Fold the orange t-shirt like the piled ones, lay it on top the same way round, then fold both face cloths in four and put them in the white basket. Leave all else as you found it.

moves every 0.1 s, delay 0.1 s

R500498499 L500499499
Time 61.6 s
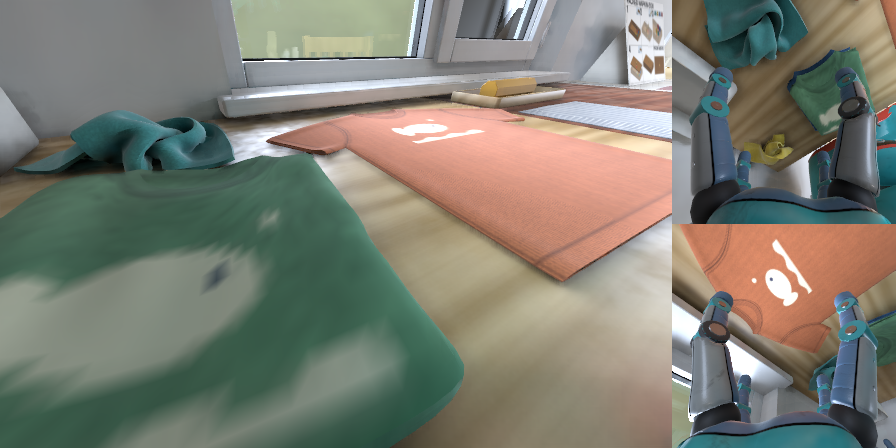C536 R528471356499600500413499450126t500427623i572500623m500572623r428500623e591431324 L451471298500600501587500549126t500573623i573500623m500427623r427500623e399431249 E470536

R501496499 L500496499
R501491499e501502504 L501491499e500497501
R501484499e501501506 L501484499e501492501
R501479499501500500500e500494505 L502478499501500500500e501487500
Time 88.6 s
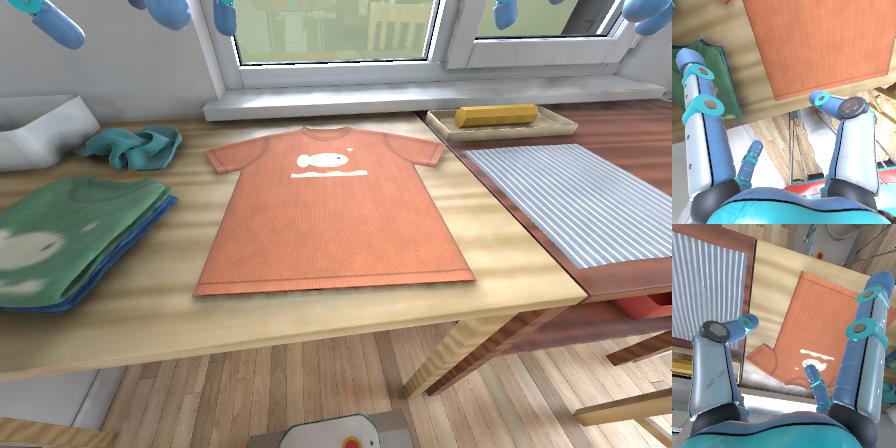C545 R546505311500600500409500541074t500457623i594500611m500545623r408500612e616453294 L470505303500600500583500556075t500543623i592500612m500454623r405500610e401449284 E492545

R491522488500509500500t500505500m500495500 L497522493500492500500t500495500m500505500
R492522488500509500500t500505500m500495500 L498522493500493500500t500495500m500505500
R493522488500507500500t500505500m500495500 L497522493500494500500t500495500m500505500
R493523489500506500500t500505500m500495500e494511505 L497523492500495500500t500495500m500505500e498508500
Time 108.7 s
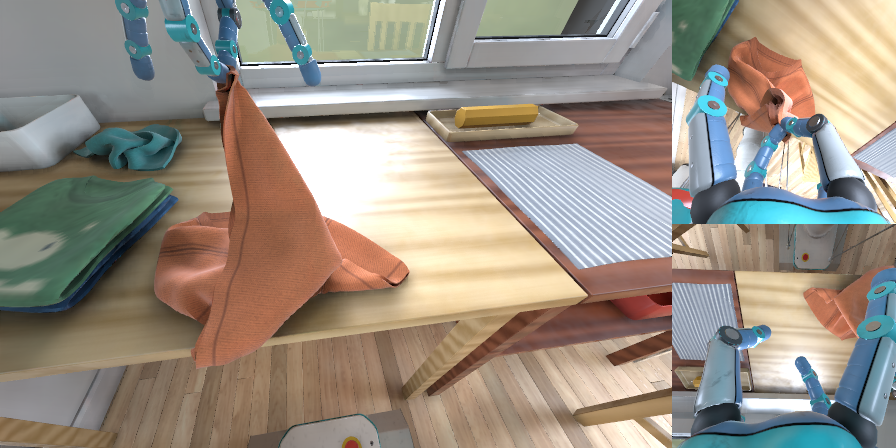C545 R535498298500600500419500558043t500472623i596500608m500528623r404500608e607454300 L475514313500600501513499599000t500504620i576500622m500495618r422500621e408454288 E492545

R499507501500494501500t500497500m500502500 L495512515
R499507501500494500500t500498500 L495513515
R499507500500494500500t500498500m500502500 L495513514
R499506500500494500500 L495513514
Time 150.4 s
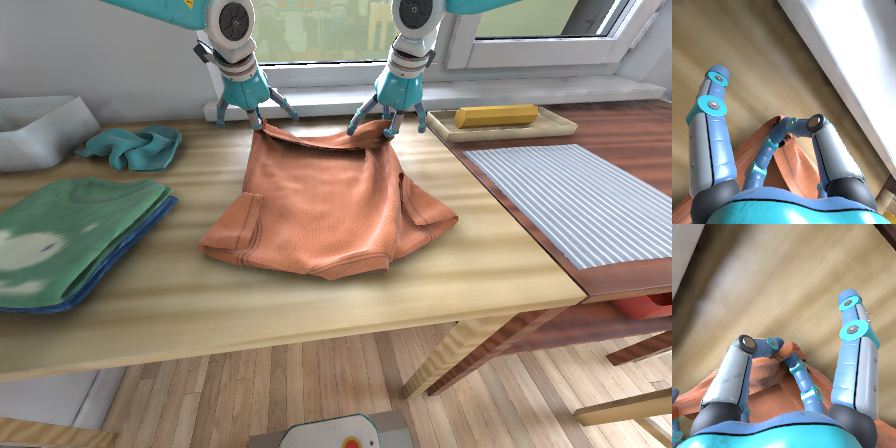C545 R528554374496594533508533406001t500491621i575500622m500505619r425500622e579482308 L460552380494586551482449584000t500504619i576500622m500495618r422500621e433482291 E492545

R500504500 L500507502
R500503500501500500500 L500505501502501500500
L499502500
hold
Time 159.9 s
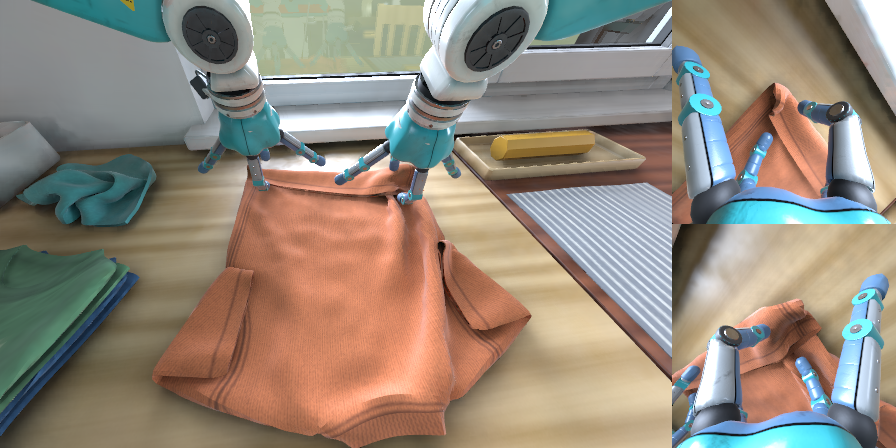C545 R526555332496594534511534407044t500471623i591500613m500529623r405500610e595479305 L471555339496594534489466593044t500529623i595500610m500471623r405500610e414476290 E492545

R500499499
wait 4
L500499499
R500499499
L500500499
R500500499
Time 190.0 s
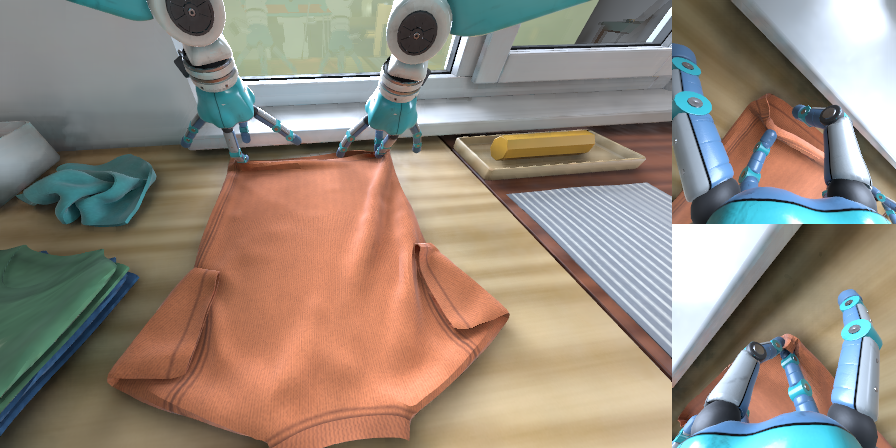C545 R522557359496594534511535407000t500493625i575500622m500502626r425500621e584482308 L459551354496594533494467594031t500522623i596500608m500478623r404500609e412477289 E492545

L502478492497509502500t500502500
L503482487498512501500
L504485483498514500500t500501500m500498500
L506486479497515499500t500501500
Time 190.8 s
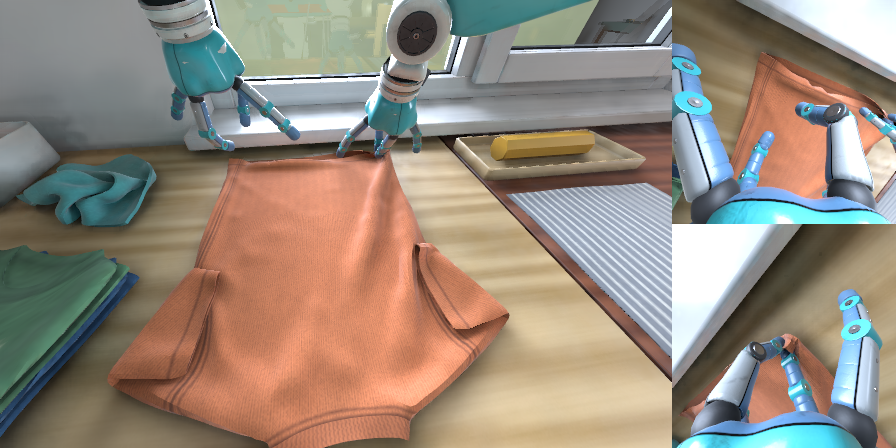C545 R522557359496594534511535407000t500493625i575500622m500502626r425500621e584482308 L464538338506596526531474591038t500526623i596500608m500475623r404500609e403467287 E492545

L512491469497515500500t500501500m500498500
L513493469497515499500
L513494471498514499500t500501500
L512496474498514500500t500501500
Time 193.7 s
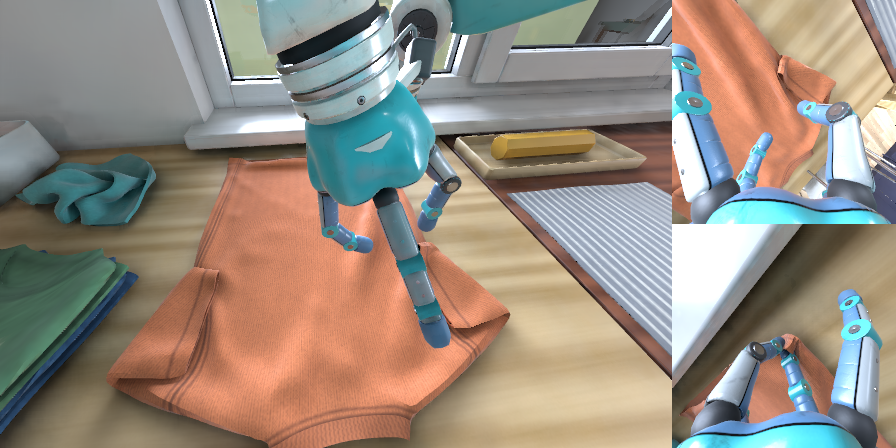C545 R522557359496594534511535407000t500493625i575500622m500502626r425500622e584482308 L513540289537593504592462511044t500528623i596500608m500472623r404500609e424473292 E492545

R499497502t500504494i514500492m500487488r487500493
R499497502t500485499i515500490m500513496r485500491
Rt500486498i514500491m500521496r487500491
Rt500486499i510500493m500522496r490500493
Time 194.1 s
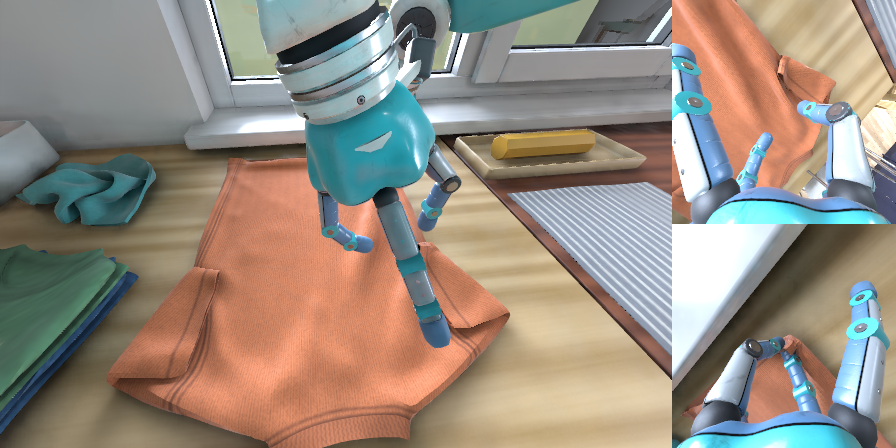C545 R522556360496594534511534407000t500490623i587500616m500504624r413500616e583482308 L513540289537593504592462511044t500528623i596500608m500472623r404500609e424473292 E492545

Rt500495500i505500496m500513500
Rt500500501i502500498m500503501
hold
Rt500502500i502500498m500498501 L500499499
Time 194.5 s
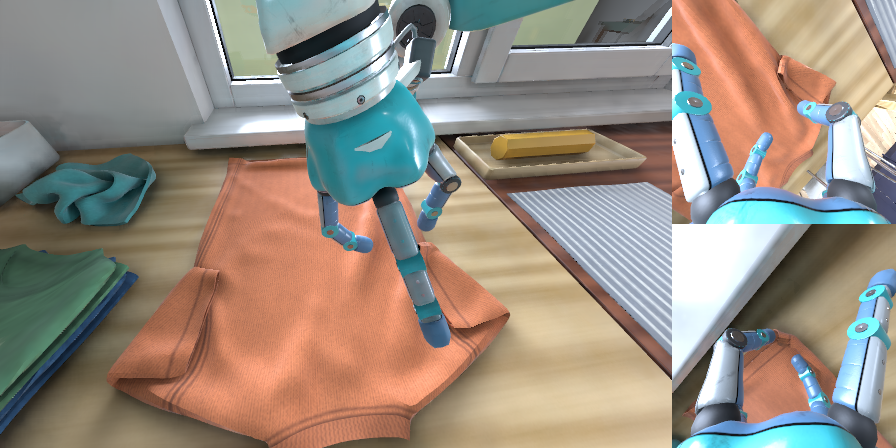C545 R522556360496594534511534407030t500478623i594500610m500522622r405500610e583481308 L513540289537593504592462511044t500528623i596500608m500472623r404500609e424473292 E492545

Ri502500498
Ri503500497
R500497500499500500500r498500498 L502500500
R500495500t500499500m500501500 L505500501
R499492499499500499500 L507501501e508498501
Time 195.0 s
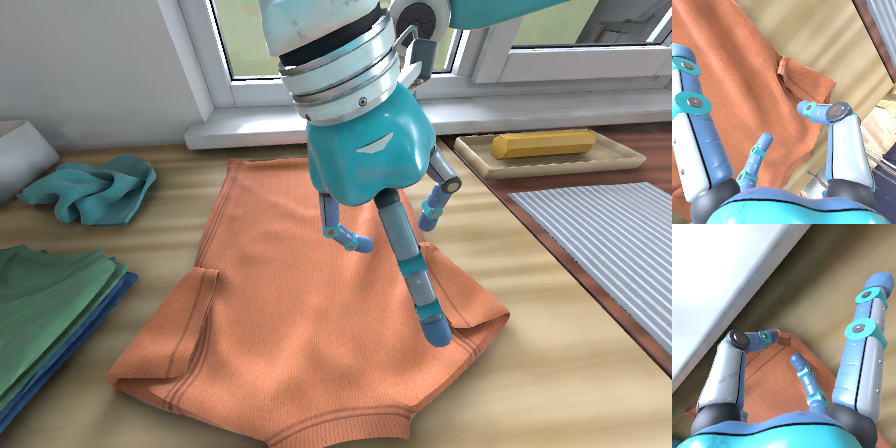C545 R522556361496594533511534407026t500480623i593500611m500520623r405500610e583481308 L514541290537593504592462511044t500528623i596500608m500472623r404500609e424473292 E492545

R500491499498500499500t500498500m500502500 L508502502t500498499m500503499
R500490499497499500500 L510504503t500499500m500501500
R501490500497500500500t500498500m500502500 L511505503t500499500m500502500
R501490500498500499500 L510505503t500496499i498500502m500506498r501500501
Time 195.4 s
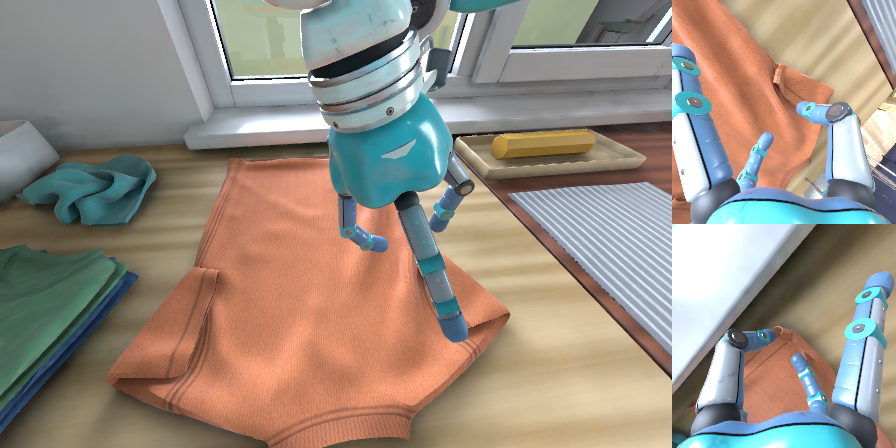C545 R522553360496595530512530405030t500478623i593500611m500522623r405500610e583480308 L518543291537593504592462511041t500527623i596500608m500473623r404500609e428473292 E492545

R501491500498500499500t500498500m500502500 L509505502t500499500i500500501m500501500r500500499
R501492500497500500500 L509506502
R501493499497500500500t500498500m500502500 L508507502m500499500r499500499
R502493499497500499500 L507507502m500499500r499500500
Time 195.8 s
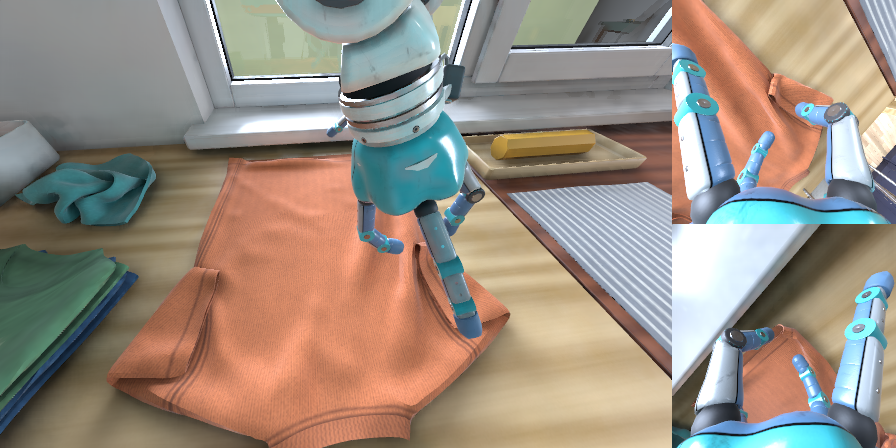C545 R522549361497596526512527404034t500476623i593500611m500524623r405500610e583478309 L522546292537593504592462511038t500526623i596500609m500475623r405500609e432476292 E492545

R502493500497500499500 L506506502t500499500i501500499m500501500
R502494500495500499500t500499500m500501500 L505507501t500496499i501500499m500506499r502500502
R504495500493500499500t500499500m500501500 L505508501t500499500i502500498m500500501r501500500
R505496499492500499500m500501500 L504508501
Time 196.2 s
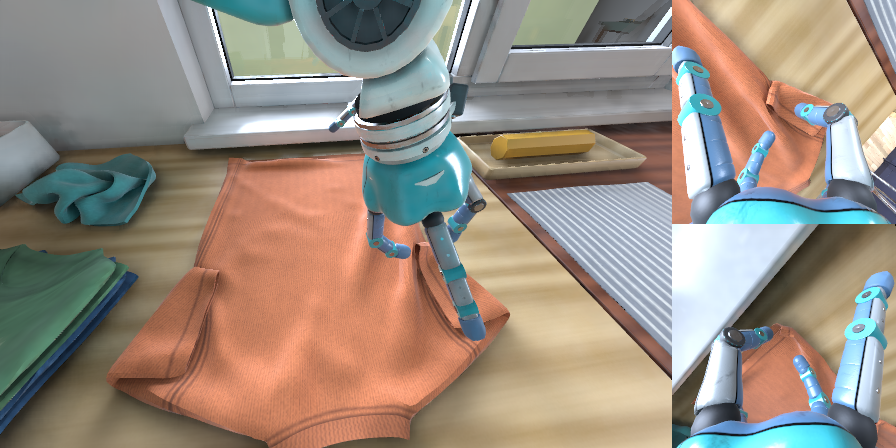C545 R523547360498598520512520403036t500475623i593500611m500525623r405500610e582477309 L524549293537593504592462511034t500524622i594500610m500477622r404500609e435478292 E492545

R507496499492500499500t500499500m500501500 L504508501r499500499
R507496499493500499500m500501500 L503508501i503500497m500499500
R506497499495500499500 L502507501501500500500
R504498499496500499500 L501505500
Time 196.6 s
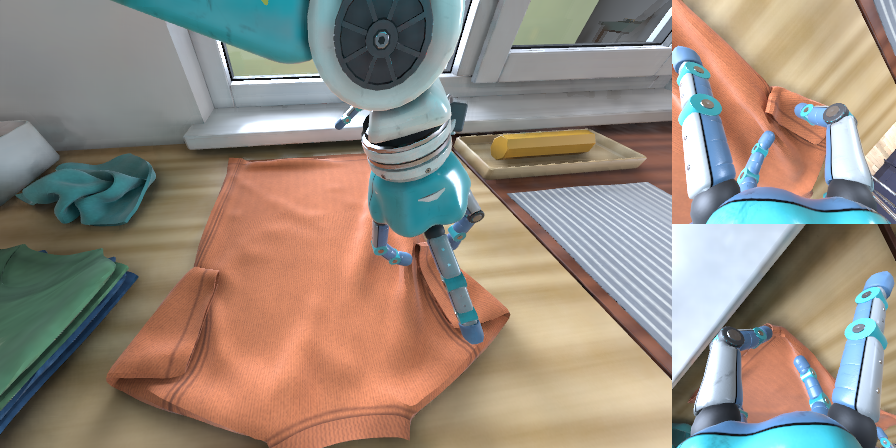C545 R526546360499600509512509401038t500474623i593500611m500526623r405500610e580477309 L526553294537593504592462511036t500525623i594500610m500475623r404500608e437481291 E492545

R503498499497500500500 L501503500
R502498499498500500500
hold
hold
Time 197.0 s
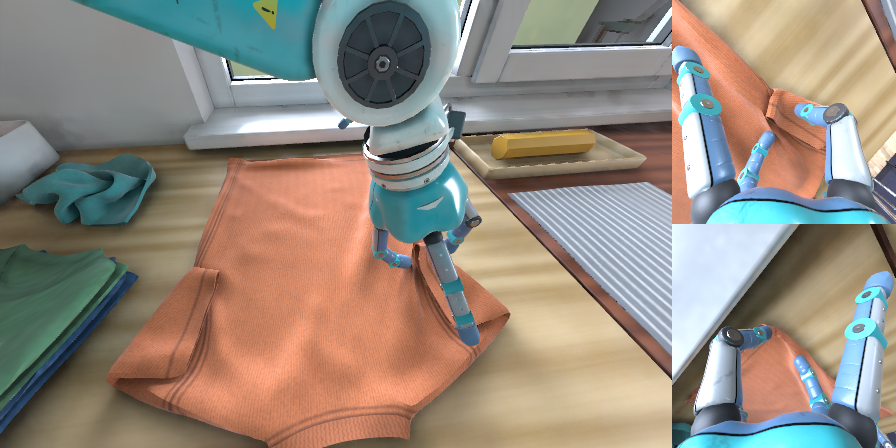C545 R527546360500600505512505401039t500474623i593500611m500526623r405500610e580477309 L526555294537593505592462511036t500525623i594500610m500475623r404500608e438483291 E492545

hold
R500500499
R499502498 L502498500
R498503498e497499500
R498502498 L503499500
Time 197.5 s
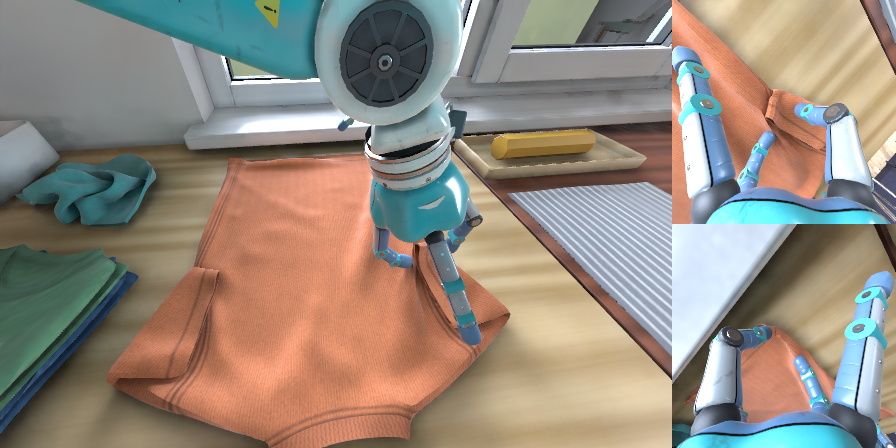C545 R527547359500600505512505401039t500474623i593500611m500526623r405500610e580477309 L527555294537593505592462511036t500525623i594500610m500475623r404500608e438483291 E492545

R498502499 L503499499
R499503498 L503499499
R499502498499500500500
R498502498 L502499500i502500498m500501500
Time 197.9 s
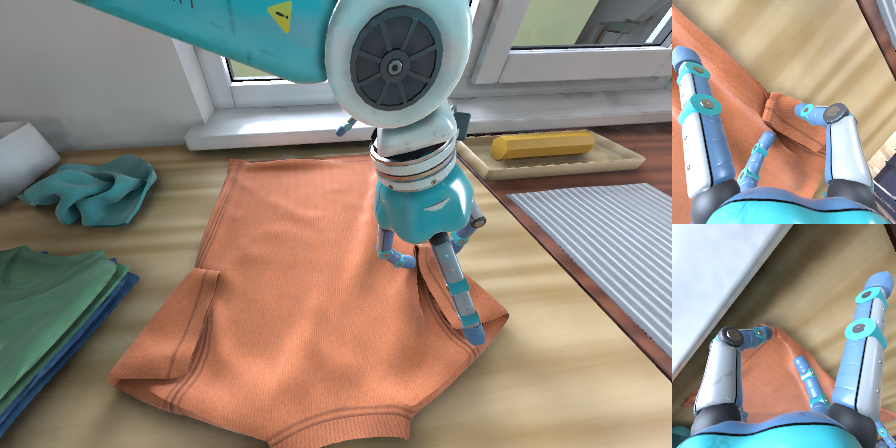C545 R526549359500600504512504401039t500474623i593500611m500526623r405500610e578478309 L528555295537593505592462511036t500525623i594500610m500475623r404500608e439483290 E492545

R498503498 L502500500i503500497
R499503499499500500500 L502500500
R499502499 L502501499
R498502498499500500500 L501501499i502500498m500501500
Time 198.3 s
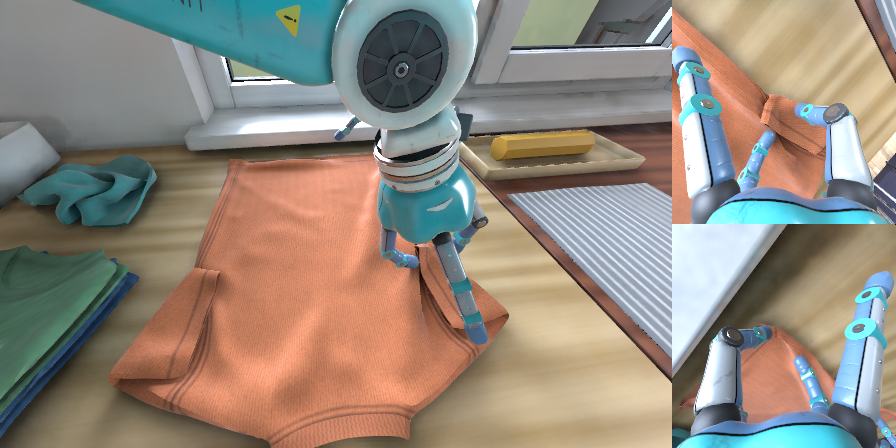C545 R526551359500600503512503401039t500474623i593500611m500526623r405500610e577479309 L529556295537593505592462511036t500525623i594500610m500476623r404500608e440483290 E492545

R498503498499500500500 L501501500t500499500i503500497m500501500
R498503498 L502501500t500498500i502500498
R499502498499500500500 L502501499t500496499m500506498r501500501
R500502498 L502500499t500498500m500503500r499500500
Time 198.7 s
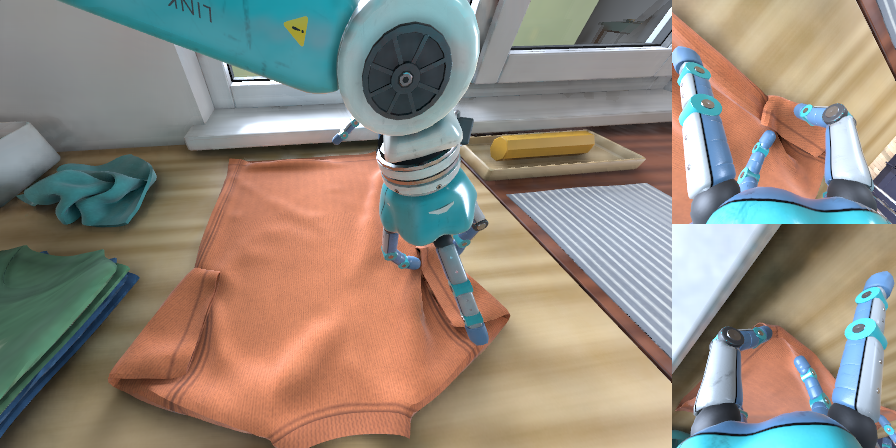C545 R525553358500600501512501401039t500474623i593500611m500526623r405500610e576480309 L529557295537593505592462511034t500523623i594500610m500477623r404500608e441484290 E492545

R499503499 L502500499t500496498i502500498m500508497r501500501
R499503499 L502500499t500489495i499500500m500517492r504500503
R499503498 L502500500t500499500i502500498m500501500r501500500
R499503498 L502500500t500494498i502500499m500509496r499500499
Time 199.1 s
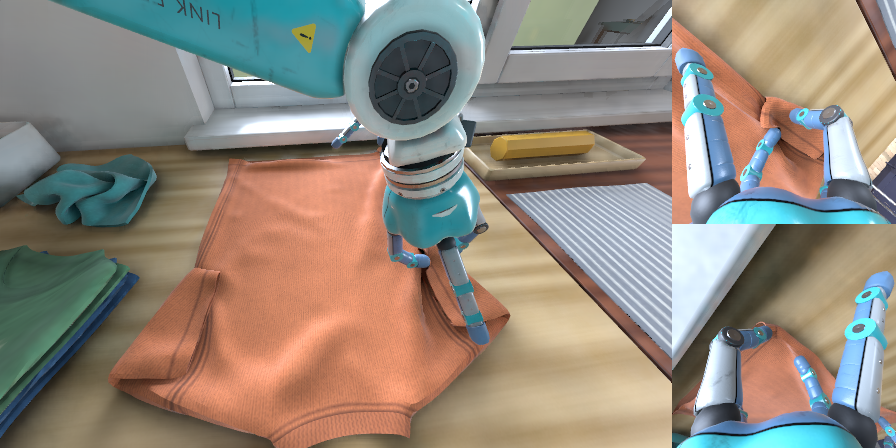C545 R525555358500600501512501401039t500474623i593500611m500526623r405500610e575482309 L530557295537593505592462511014t500515620i592500612m500489619r408500612e442485290 E492545

R499503498 L502499499t500504504i505500496m500494505r495500496
R499502499 L502499499t500501503m500498504
R500502499 L500499500t500500503m500497504
R500503499 L498500499t500496500m500503501
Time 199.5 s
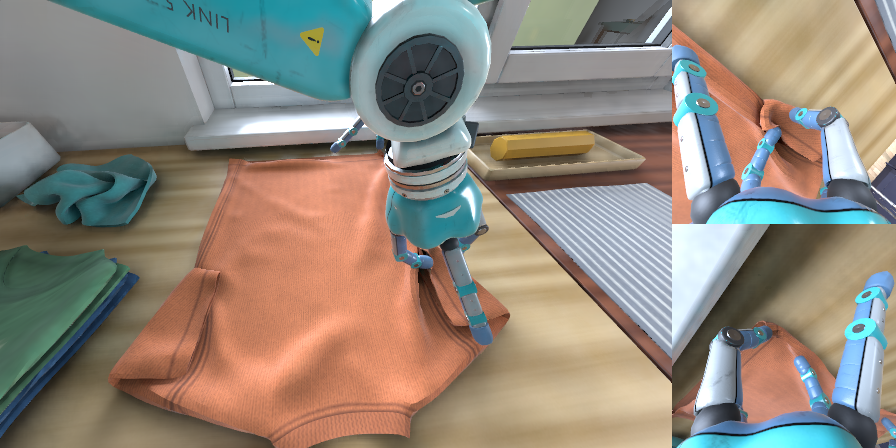C545 R524557358500600501512501401039t500474623i593500611m500526623r405500610e574483309 L531558295537593505592462511019t500518623i596500609m500486623r405500610e442485289 E492545

R500503499 L497500499t500494500m500504500
R500503499 L497499499t500494500m500505500
R500503499 L497499499t500495500m500505500
R500503499 L498500499t500495500m500505500
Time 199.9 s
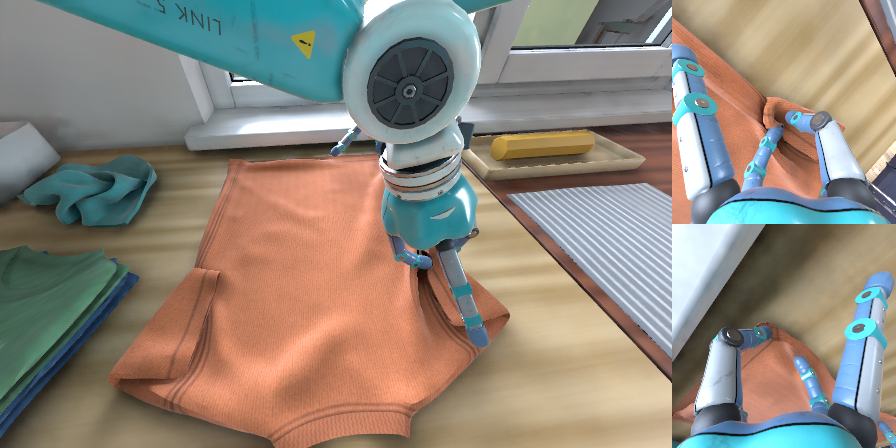C545 R524559357500600501512501401039t500474623i593500611m500526623r405500610e574484309 L530558295537593505592462511008t500511623i596500609m500490623r404500609e442485290 E492545

Lt500495500m500506500
Lt500495500m500506501
L500498499t500495500m500507502
Lt500493499m500508500
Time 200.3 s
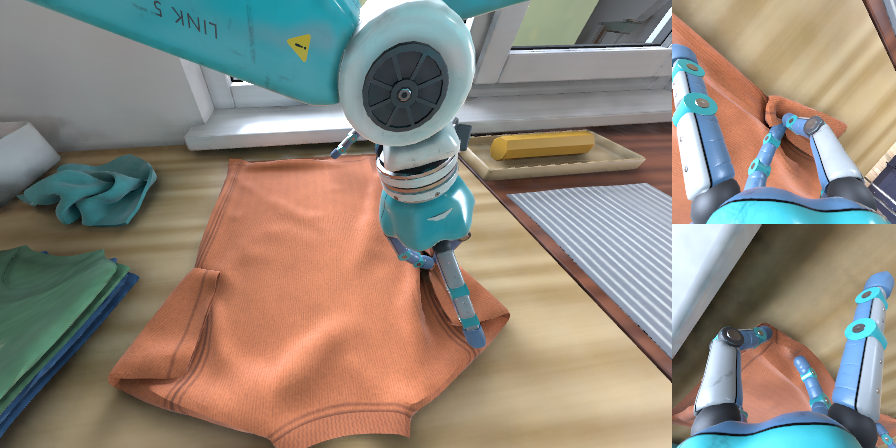C545 R524560357500600501512501401039t500474623i593500611m500526623r405500610e573485308 L529558295537593505592462511000t500506624i596500609m500494625r404500609e441485290 E492545

Lt500493499
L500499499t500485490i499500501m500526485r501500501
Lt500473478i496500503m500543465r503500503
Lt500467469i494500505m500551447r506500505
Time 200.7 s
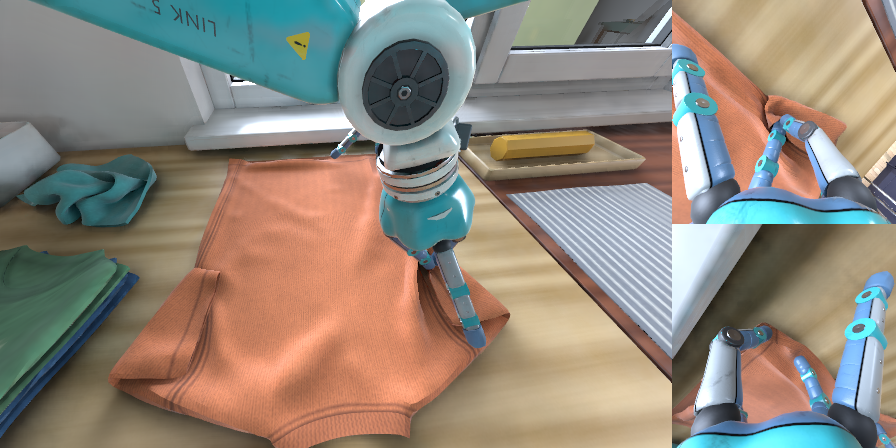C545 R524560357500600501512501401039t500474623i593500611m500526623r405500610e573485308 L529558295537593505592462511000t500503624i596500609m500496627r404500609e441485290 E492545

R500500499 Lt500469471i495500504m500550447r507500505
R500501499 Li495500504r506500504
R500501499 Lt500470472i495500504r505500504
R500501500 Li494500504r506500504
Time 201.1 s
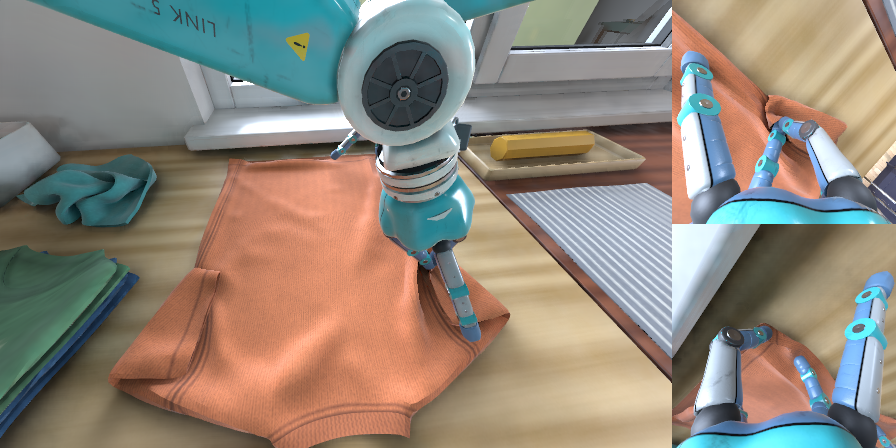C545 R524560357500600501512501401039t500474623i593500611m500526623r405500610e573485308 L529558295537593505592462511000t500501623i589500614m500496627r412500615e441485290 E492545

R500501499
R500501499 Li497500502
Li496500502r504500502
Li496500502r504500502
Lr504500502
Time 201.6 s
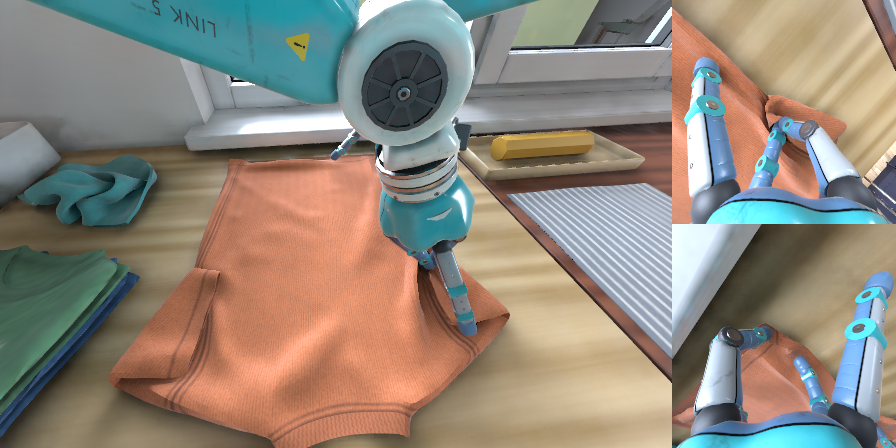C545 R524560358500600501512501401038t500474623i593500611m500526623r405500610e573485308 L529558295537593505592462511000t500501623i582500619m500496627r419500619e441485290 E492545

Li496500502r504500502
Rt500499501m500501501 Li496500502
Lr503500501
Li497500501
R501502499t500498500
hold
Rt500501500i503500497m500499501r499500499
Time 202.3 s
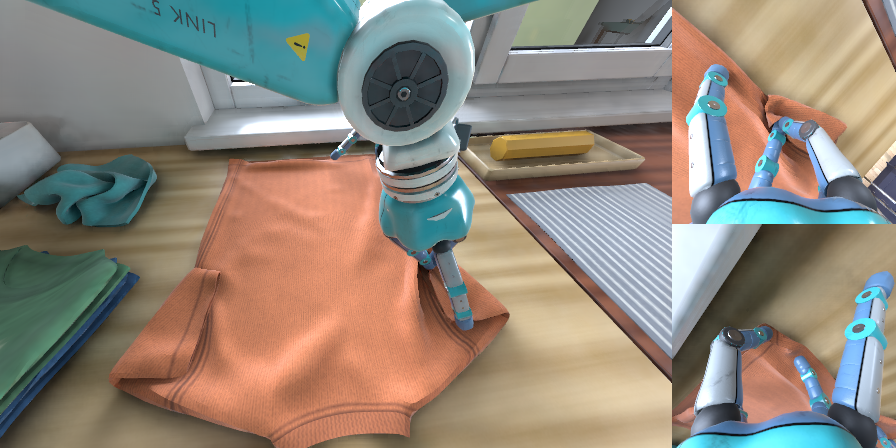C545 R524560358500600501512501401039t500474623i593500611m500526623r405500610e573485308 L529558295537593505592462511000t500501623i576500622m500496627r425500622e441485290 E492545

R500501498t500504499i503500498m500494499
Rt500511496i501500500m500485494r501500501
R501501498t500520490i498500501m500472485r503500502
R501501497t500525486i495500504m500467478r505500504
R501499497t500520488i494500505m500474481r505500504
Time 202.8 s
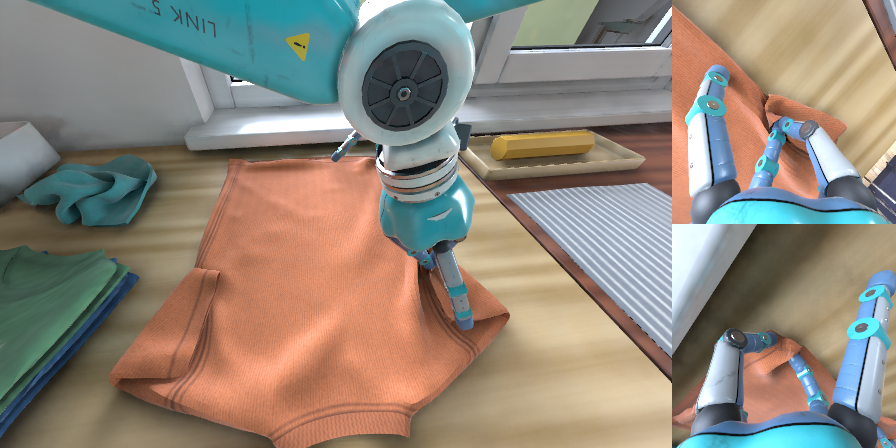C545 R524561357500600500512500401013t500485619i593500611m500512618r407500611e573485308 L529558295537593505592462511000t500501623i576500622m500496627r425500622e441485290 E492545

R500499498t500513493i496500503m500483489r505500504
R500500498i497500502r506500504
R500501497t500514491m500481487r504500503
R501501497t500516491m500480487r503500502
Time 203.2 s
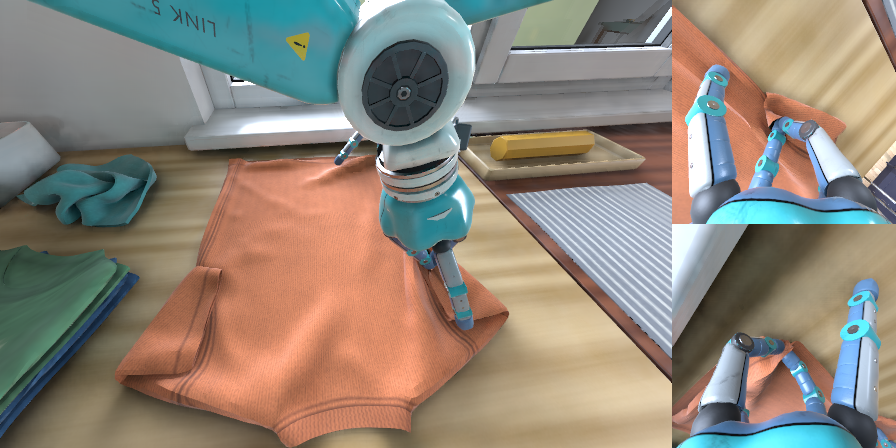C545 R524561356500600501512501401000t500491618i586500617m500505615r413500616e574485308 L529558295537593505592462511000t500501623i576500622m500496627r425500622e441485290 E492545

R501501497t500515492i498500501m500482489r503500502
R501501496t500516492i497500502m500482489r502500501
R501502496t500514493m500484491
R501502496i497500501r501500501
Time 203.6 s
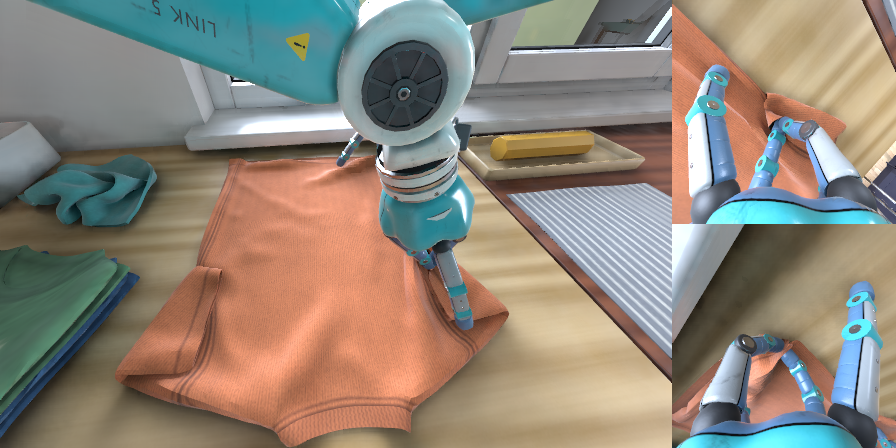C545 R524561356500600501512501401000t500491620i584500618m500504617r416500618e575485308 L529558295537593505592462511000t500501623i576500622m500496627r425500622e441485290 E492545

R501503496t500514492i499500500r502500501
R501503496t500521485m500475480r502500501
R502502495t500523483i497500501m500473476r500500499
R502502495t500525480i496500502m500470471r501500500
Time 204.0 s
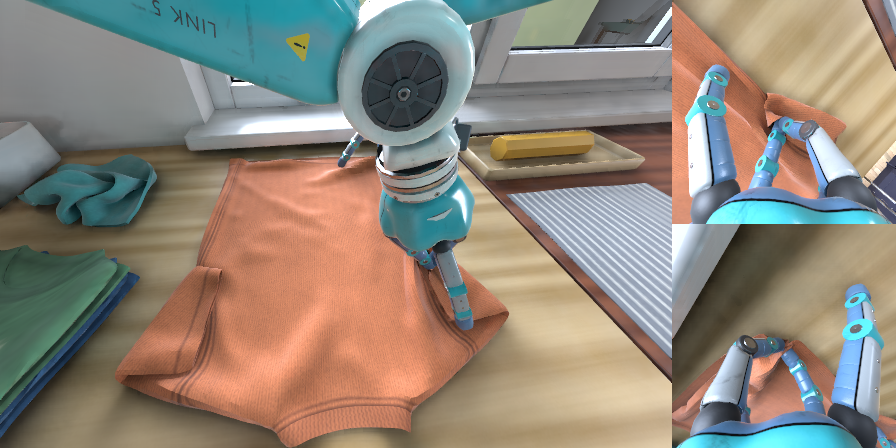C545 R524561355499600501512501401000t500492621i581500619m500505619r419500620e576485308 L529558295537593505592462511000t500501623i576500622m500496627r425500622e441485290 E492545

R501502496t500525479i495500502r503500501
R501502496t500525479i496500502m500470470r505500503
Rr505500502
Rr504500502
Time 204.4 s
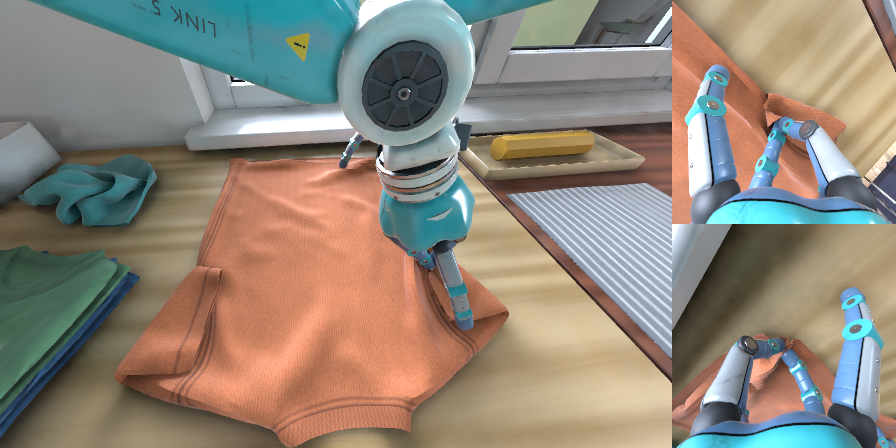C545 R524561354500600501512501401000t500492621i577500621m500505619r421500620e576485308 L529558295537593505592462511000t500501623i576500622m500496627r425500622e441485290 E492545

hold
hold
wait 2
R501500498 L500497500
R501499498 L500494500
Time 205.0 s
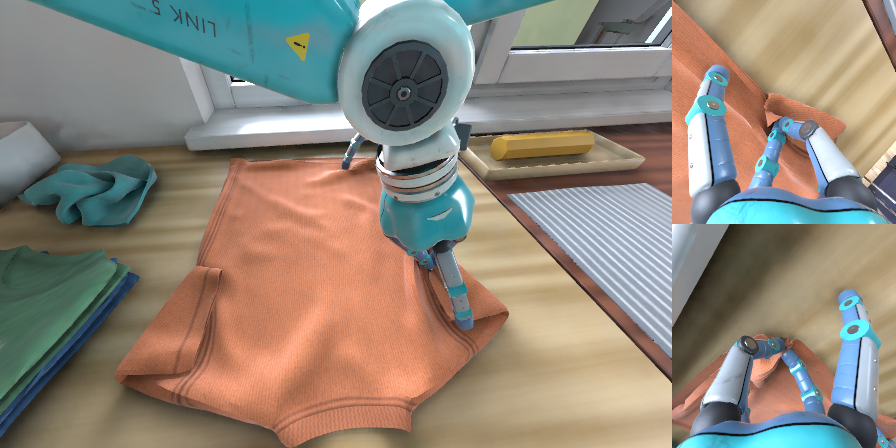C545 R524561354500600501512501401000t500492621i575500622m500505619r425500622e577485308 L529558295537593505592462511000t500501623i576500622m500496627r425500622e441485290 E492545

R500497498501500500500 L500491499
R499494498 L500490499
R499492499502500500500 L500488499
R498490499502501500500 L499486500
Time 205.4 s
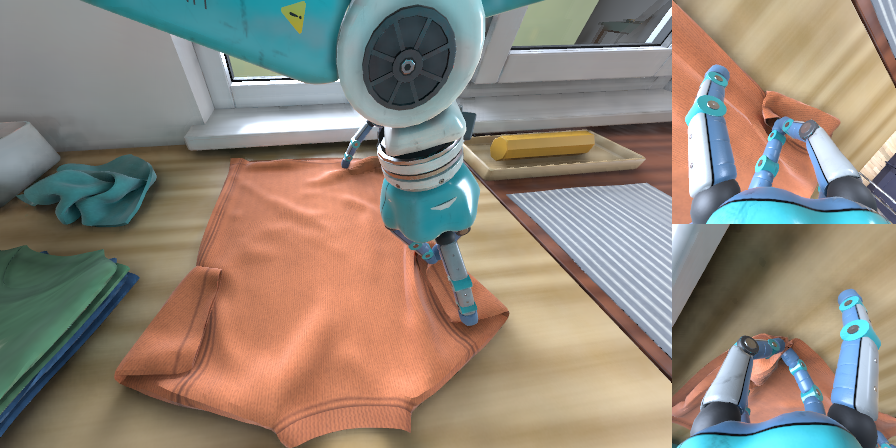C545 R524559354500600502512502401000t500492621i575500622m500505619r425500622e577484308 L529555295537593505592462511000t500501623i576500622m500496627r425500622e440483290 E492545

R497489499502501500500 L499486500
R496490499502500500500 L498487499
R496491498503500500500 L498487499t500501500i505500498m500503498r495500498
R496491498503500500500 L498487499i512500494m500501496r488500494
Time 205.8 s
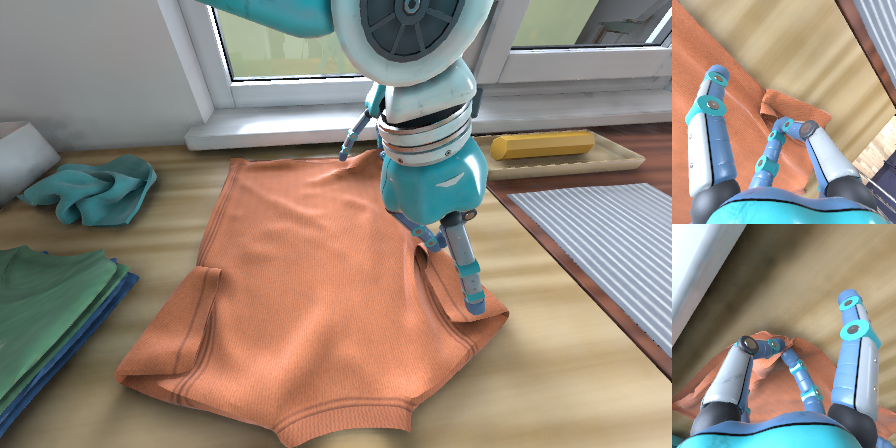C545 R523556354500600506512506401000t500492621i575500622m500505618r425500622e578482309 L528549295537593505592462511000t500501623i576500622m500496627r424500622e439480291 E492545

R495490498502500500500 L496487499t500501500i514500492m500501496r486500491
R494491498502500500500 L494488499t500494496i508500495m500512491r492500495
R492491498503500501500 L493488498t500493495i497500502m500515490r505500503
R491491498 L493488498t500496497m500511493r506500504
